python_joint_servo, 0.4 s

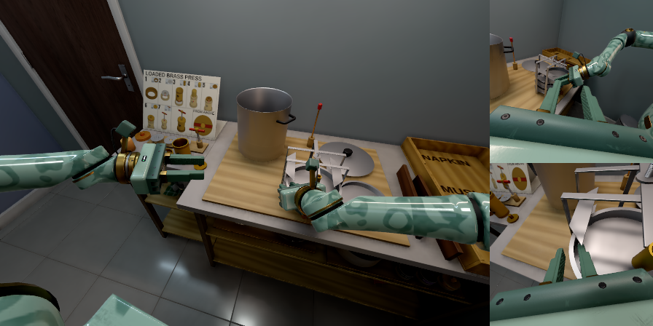R joints 90 15 -116 99 31 -56 -73, 539 53 956, 68 44 -59, 56 -83 3, 24. L joints 77 97 -96 131 -163 -30 67, 381 240 1113, 50 -86 -14, -87 -50 1, 36. Torso joints 369. Base. Camera 131 31 1412, 68 27 -68, 37 -93 0
right.servo_j([1.575, 0.255, -2.024, 1.731, 0.533, -0.970, -1.276])
right.gripper.move(0.024)
left.servo_j([1.340, 1.687, -1.681, 2.281, -2.846, -0.517, 1.177])
left.gripper.move(0.036)
torso.move(0.369)
base.move(0.000, 0.000, 0.000)

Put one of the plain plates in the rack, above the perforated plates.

right.servo_j([1.595, 0.287, -2.019, 1.806, 0.554, -1.019, -1.261])
right.gripper.move(0.032)
left.servo_j([1.340, 1.688, -1.681, 2.282, -2.847, -0.516, 1.177])
